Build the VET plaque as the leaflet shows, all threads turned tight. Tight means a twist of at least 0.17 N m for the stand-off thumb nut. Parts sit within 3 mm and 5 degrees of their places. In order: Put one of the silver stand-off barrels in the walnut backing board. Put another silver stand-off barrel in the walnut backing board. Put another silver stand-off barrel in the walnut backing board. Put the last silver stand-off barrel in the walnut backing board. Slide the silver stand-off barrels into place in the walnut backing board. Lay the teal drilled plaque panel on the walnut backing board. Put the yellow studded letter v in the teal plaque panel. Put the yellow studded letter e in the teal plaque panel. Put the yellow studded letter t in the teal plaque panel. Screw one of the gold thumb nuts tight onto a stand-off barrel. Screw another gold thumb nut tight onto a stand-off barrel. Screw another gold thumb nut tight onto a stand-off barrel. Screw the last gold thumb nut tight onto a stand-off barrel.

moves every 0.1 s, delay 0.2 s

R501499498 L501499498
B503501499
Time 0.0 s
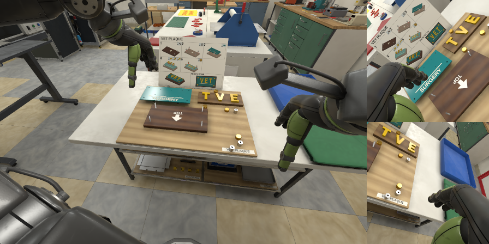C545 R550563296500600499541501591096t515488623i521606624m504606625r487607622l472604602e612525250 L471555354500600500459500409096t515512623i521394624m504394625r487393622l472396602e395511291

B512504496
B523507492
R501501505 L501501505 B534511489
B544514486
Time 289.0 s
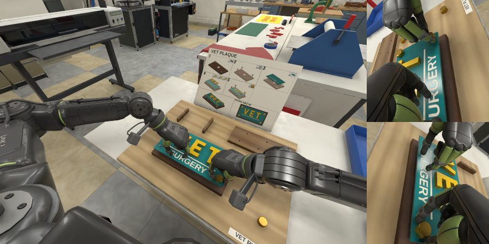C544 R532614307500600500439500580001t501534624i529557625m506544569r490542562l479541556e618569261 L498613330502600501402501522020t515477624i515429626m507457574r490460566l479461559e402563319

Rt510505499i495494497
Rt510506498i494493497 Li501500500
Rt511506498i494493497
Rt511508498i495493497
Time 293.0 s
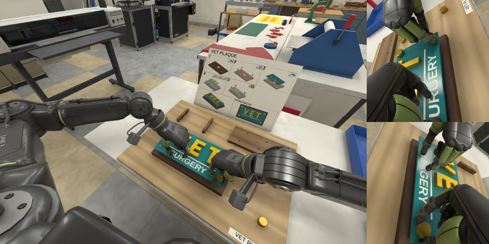C544 R531614307500600500439500580002t502534624i528557625m506544569r490542562l479541556e618569261 L498613330502600501402501522020t515477624i515429626m507457574r490460566l479461559e402563319

Rt510506498i494493497 Lt500502501i500503500
Rt511506498i494493497
Rt511507498i494492497
Rt511509498i495491497
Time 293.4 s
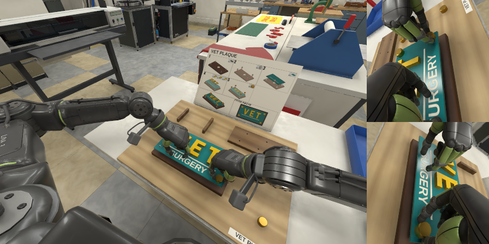C544 R531614307500600500439500579006t504532624i525560626m506544569r490542562l479541556e618569261 L498613330501600501402501522020t515477624i515428625m506457574r490460566l479461559e402563319

Rt509510497i496490497
Rt503500499i496500499
Rt500498499i498502499 Li501504500
Rt499496499i499504499
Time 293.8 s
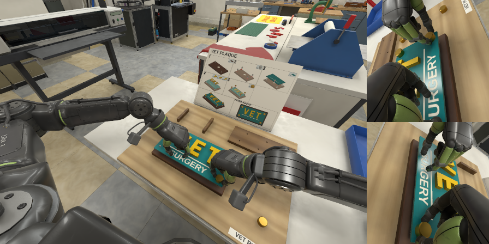C544 R531614307500600500439500579010t515529625i517562626m506544569r490542562l479541556e618569261 L498613330501600501402501522019t515477624i515428625m506457574r490460566l479461559e403563319

Rt498497500i502502500
Rt492499500i507500500
Rt487503500i512496500
Rt486507500i513493500
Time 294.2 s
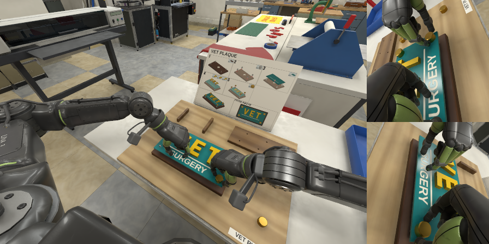C544 R532614307500600500439500580016t515525624i516566625m506544569r490542562l479541556e618569261 L498613330501600501402501522020t515477624i515429625m506457574r490460566l479461559e403563319

Rt491508500i508493500
Rt499509500i501492499
Rt506510500i495491498
Rt509510499i494490497
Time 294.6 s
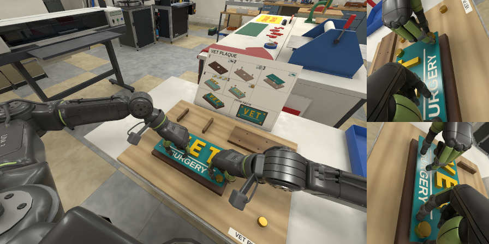C544 R532614307500600500439500580008t500530624i530560626m506544569r490542562l479541556e618569261 L498613330501600501402501522020t515477624i515429625m506457574r490460566l479461559e402563319

Rt509506500i495492498
Rt509505499i495493497
Rt510505499i495493497
Rt510505499i494493497
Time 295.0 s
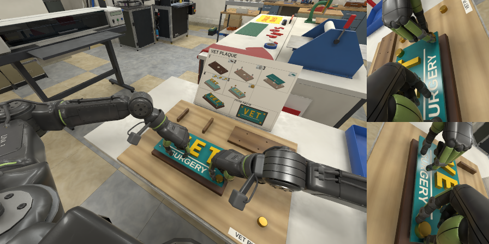C544 R531614307500600500439500579001t501535624i528557626m506544569r490542562l479541556e618569261 L498613330501600501402501522020t515477624i515429625m506457574r490460566l479461559e403563319

Rt511506498i494493497 Li501504500
Rt511507498i494492497
Rt510508497i494491496
Rt509509497
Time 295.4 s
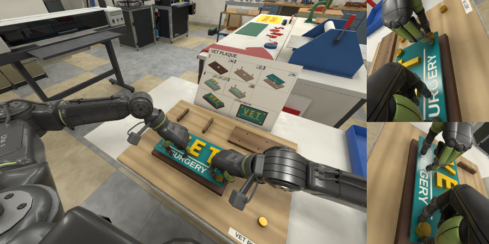C544 R531614307500600500439500579007t506531625i523561626m506544569r490542562l479541556e618569261 L498613330501600501402501522020t515477624i515429625m506457574r490460566l479461559e403563319

Ri497490497
Rt502500500i498501500 Li500504500
Rt501497500i499504500
Rt500496500i501504500
